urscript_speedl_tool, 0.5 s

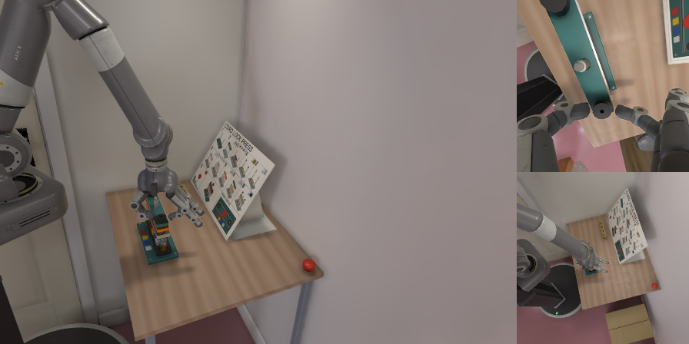R -240 619 840, 3 100 0, 100 -3 7, 39, tips 0 -33 158, 30 114 166, 0 30 160, -30 113 167. Base. Camera 1543, 4 46 89, 100 -9 0

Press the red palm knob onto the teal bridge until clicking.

speedl(in_tool([0.001, 0.001, -0.038, 0.00, 0.00, 0.00]), a=5)
rq_move(189)
set_thumb([0.000, 0.000, 0.000])
set_index([0.000, 0.009, -0.007])
set_middle([0.000, 0.000, 0.000])
set_ring([0.000, 0.016, -0.014])
set_base([0.000, 0.000, 0.000])
